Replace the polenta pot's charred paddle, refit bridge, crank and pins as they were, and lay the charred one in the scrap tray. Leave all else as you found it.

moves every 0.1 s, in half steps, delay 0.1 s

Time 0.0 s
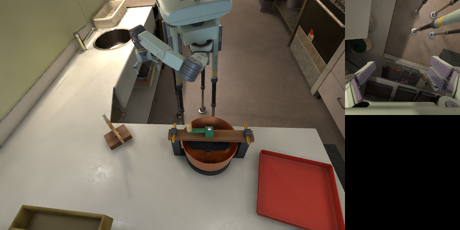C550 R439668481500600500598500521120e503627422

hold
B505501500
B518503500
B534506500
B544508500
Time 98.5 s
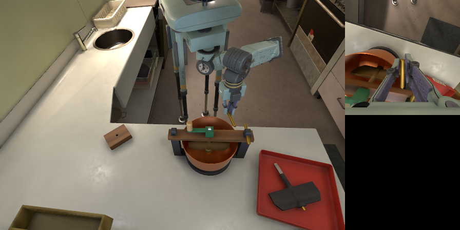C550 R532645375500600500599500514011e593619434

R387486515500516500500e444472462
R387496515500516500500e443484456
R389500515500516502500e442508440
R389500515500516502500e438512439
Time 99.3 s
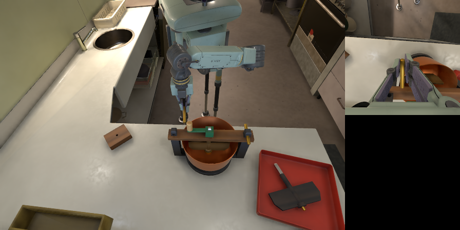C550 R488644380500600500600500493011e567615415

R463498481500504502500
R483496468
R495498464
R498498474
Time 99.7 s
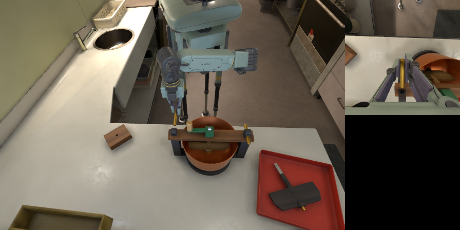C550 R485644374500600500600500492011e560615412

hold
hold
hold
hold
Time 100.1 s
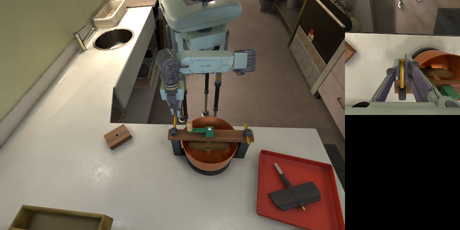C550 R485643374500600500600500492011e560615412

R501504492500502498500
R500506484
R499504478
R498500476
R498500472
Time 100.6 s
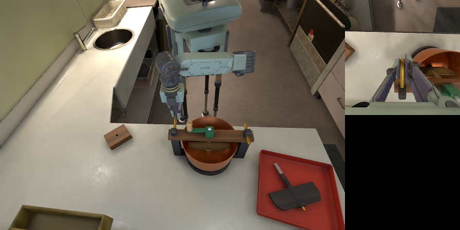C550 R484644370500600500600500491011e557616410

R497500468
R496500462
R496500460
R496500462
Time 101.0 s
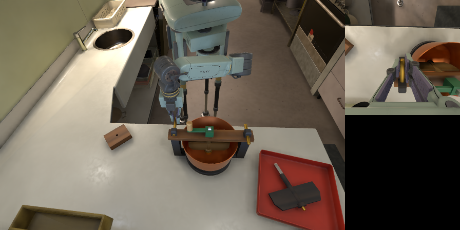C550 R484644363500600500600500491011e553617408

R497498468
R497498480
hold
R500500500
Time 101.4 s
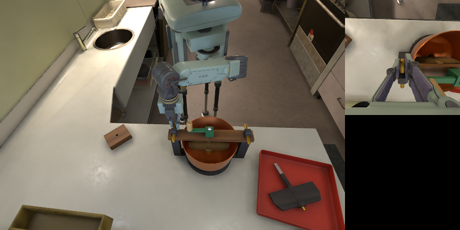C550 R483644357500600500600500491011e550618407

hold
hold
hold
R500500500500500500517
hold
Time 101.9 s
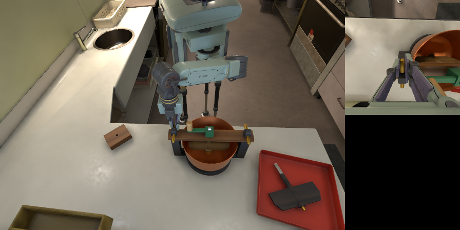C550 R483644358500600500600500491012e550618407

hold
hold
hold
hold
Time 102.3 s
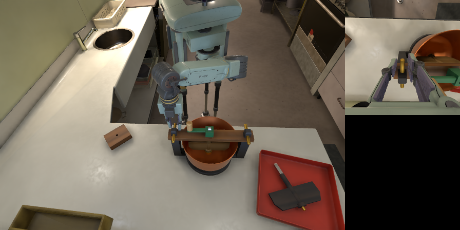C550 R483644357500600500600500491028e550618407

R501494504
R501484510
R501476520
R503474532
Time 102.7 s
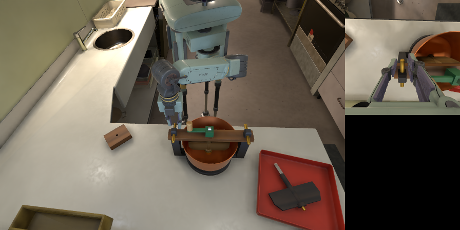C550 R483641360500600500600500491028e550616408

R505476546
R508476564e532476526
R507478576500500500532
R508478580
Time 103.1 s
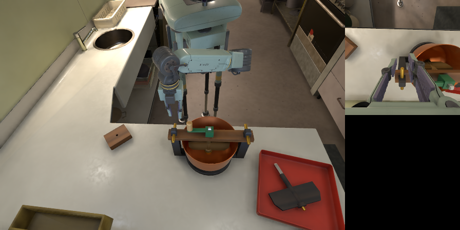C550 R485637372500600499600499491028e556612413

R506482566e525494517
R505488546e515500506
R502494528
hold
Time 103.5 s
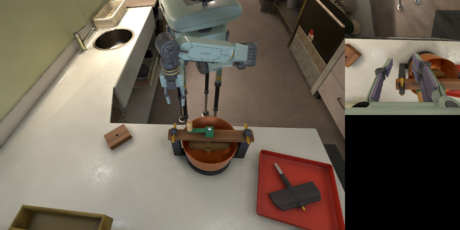C550 R486634383500600499600499491060e561611415

hold
R500500500
hold
hold
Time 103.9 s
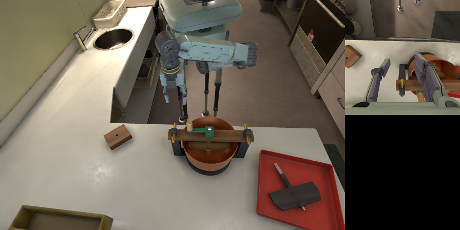C550 R486634383500600500600499491060e560611415

hold
hold
hold
hold
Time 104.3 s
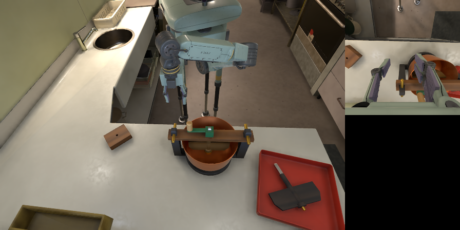C550 R486634383500600500600499491060e560611415

hold
hold
hold
hold
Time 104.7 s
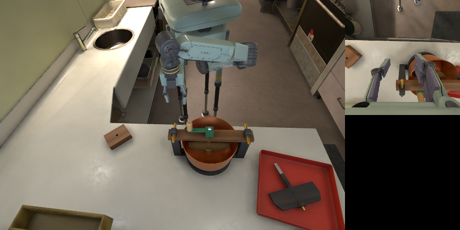C550 R486634383500600500600499491060e560611415

done
